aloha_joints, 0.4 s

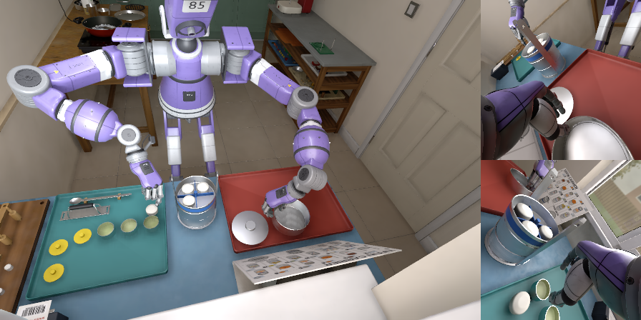R joints 123 61 -124 131 23 -50 59, 464 -171 137, 23 -18 -96, 80 59 8, 33, tips 15 14 124, 15 81 126, 7 43 74, -10 40 66. L joints 105 43 -96 60 117 -73 -93, 553 267 93, 4 17 -98, 20 96 18, 22, tips 15 -28 124, 21 -66 125, 4 -65 125, -12 -66 122. Torso joints 416. Base. Camera 990 -51 879, -65 22 -73, 22 97 10
[1.839, 0.755, -1.669, 1.049, 2.047, -1.272, -1.615, 0.23, 0.015, -0.028, 0.124, 0.021, -0.066, 0.125, 0.004, -0.065, 0.125, -0.012, -0.066, 0.122, 2.145, 1.060, -2.156, 2.294, 0.406, -0.874, 1.036, 0.35, 0.015, 0.014, 0.124, 0.015, 0.081, 0.126, 0.007, 0.043, 0.074, -0.010, 0.040, 0.066, 0.416, 0.000, 0.000, 0.000]

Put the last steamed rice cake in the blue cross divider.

[1.841, 0.756, -1.670, 1.050, 2.047, -1.274, -1.614, 0.23, 0.015, -0.028, 0.124, 0.021, -0.066, 0.125, 0.004, -0.065, 0.125, -0.012, -0.066, 0.122, 1.996, 1.171, -2.186, 2.178, 0.287, -0.511, 0.785, 0.34, 0.015, 0.014, 0.124, 0.015, 0.081, 0.126, 0.007, 0.043, 0.074, -0.010, 0.040, 0.066, 0.416, 0.000, 0.000, 0.000]
